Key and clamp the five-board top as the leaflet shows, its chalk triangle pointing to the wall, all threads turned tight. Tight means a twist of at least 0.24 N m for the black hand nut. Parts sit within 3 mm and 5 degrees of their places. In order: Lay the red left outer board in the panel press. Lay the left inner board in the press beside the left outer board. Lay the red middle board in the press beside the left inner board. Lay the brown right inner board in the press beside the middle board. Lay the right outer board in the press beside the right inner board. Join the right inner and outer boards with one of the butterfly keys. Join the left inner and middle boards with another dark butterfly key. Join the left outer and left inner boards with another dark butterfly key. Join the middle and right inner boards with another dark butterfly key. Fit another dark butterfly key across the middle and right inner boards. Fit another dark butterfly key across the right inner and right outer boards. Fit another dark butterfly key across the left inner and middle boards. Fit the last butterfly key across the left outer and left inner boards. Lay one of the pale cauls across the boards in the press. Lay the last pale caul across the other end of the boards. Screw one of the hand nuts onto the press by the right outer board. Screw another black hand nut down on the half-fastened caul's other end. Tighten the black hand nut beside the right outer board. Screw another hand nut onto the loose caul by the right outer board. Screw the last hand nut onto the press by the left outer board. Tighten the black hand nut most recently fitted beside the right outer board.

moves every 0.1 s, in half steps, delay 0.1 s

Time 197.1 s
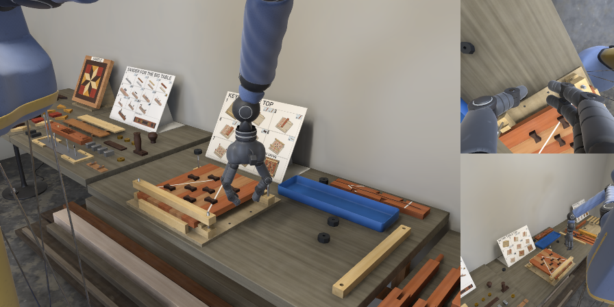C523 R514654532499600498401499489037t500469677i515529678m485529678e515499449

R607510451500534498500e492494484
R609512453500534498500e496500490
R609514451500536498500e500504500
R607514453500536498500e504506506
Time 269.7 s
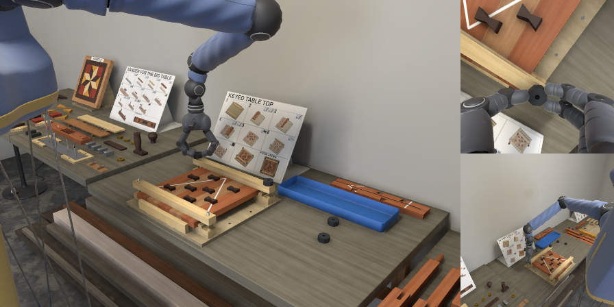C523 R465663639500600499408501539024t500475658i515521660m485522660e518531558

R498500496500594498500e500518490
R496500494500592500500
R496500494500594500500
R496500494498592498500e496516498
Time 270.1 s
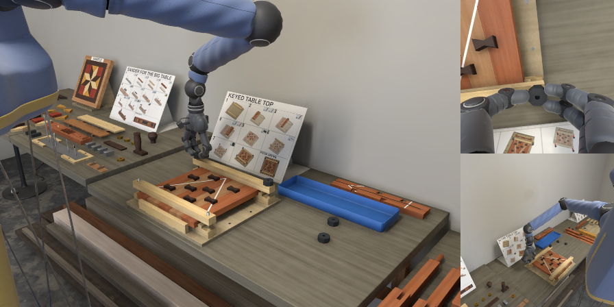C523 R465663639500600500456500590024t500475658i515521660m485522660e518535555

R494500496498594498500
R494500496498594500500
R494500496498592500500t500511495i500489495m500488494e498516494
R494500496498592500500t500504498i500496498m500496498
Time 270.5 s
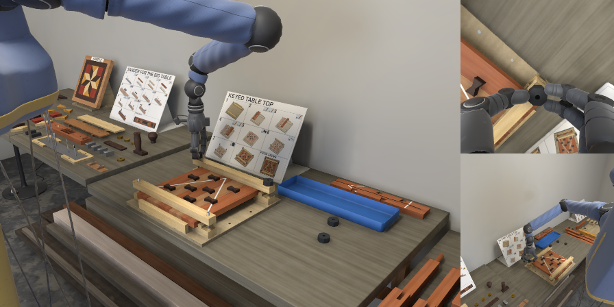C523 R465663639500600500527500596024t500475658i515521660m485522660e517538554

R494500496498586500500t500499500i500501500m500501500
R494500498498554500500t500498500i500502500m500502500
Rt500496500i500503500m500503500
R496500498500502500500t500495500i500504500m500503500
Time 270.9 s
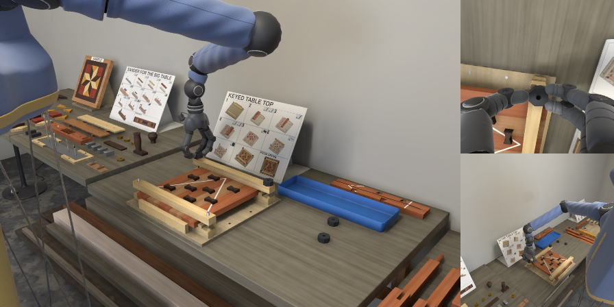C523 R465663639500600500563500577029t500473658i515523660m485525660e517540553

Rt500493500i500509500m500507500
Rt500495500m500508500
Ri500505500m500505500
Rm500501500
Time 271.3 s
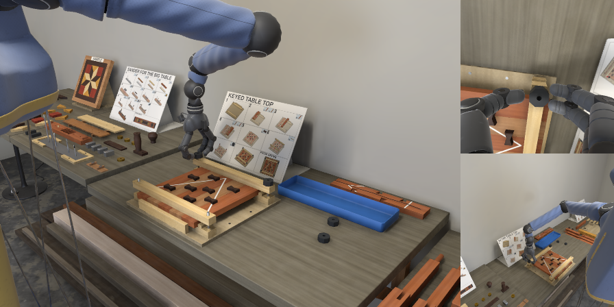C523 R465664639500600500563500577043t500467658i515531660m485533660e517540553

R498496500500488500500e502490504
R500494500500454500500
R500492500500422500500
R500494496500412500500
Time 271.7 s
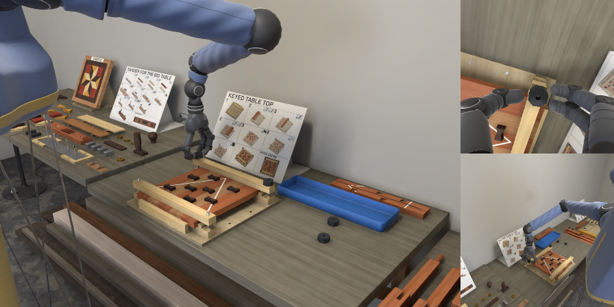C523 R465663639500600500534500594043t500466658i515532660m485532660e517538554

R500496498500412500500
R498498498500410498500e500484512
R498498498500410498500
R500496500500412500500
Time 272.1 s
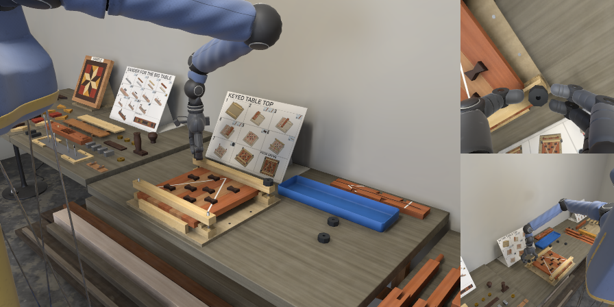C523 R465663639501600499466501594043t500466658i515532660m485532660e517535556

R500496498500412500500
R500496498500412500500e502484506
R500496500500412500500
R500496500500412500500
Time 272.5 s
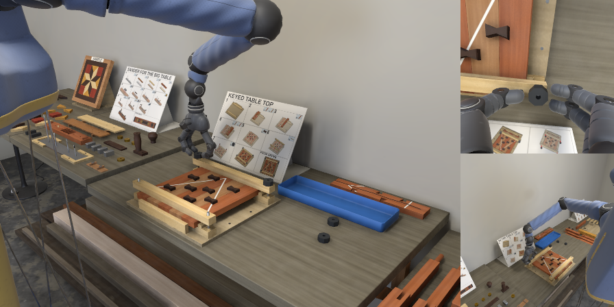C523 R466663639501600499414501552043t500466658i515532660m485532660e518532558

R498496500500412500500e500486508
R498498500500410500500
R498498500500410498500
R500496500500412498500e500484510
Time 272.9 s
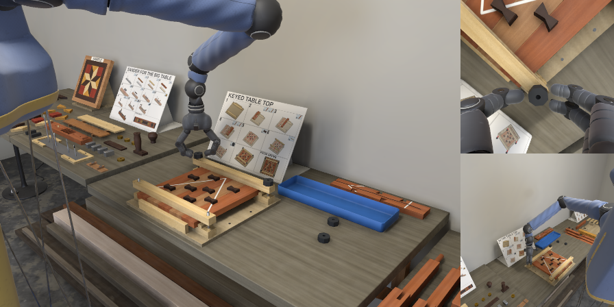C523 R466663639501600500401501485043t500466658i515532660m485532660e518529560

R500496500500412500500
R498496500500412500500
R496496500500412500500e498484512
R496496500500412500500
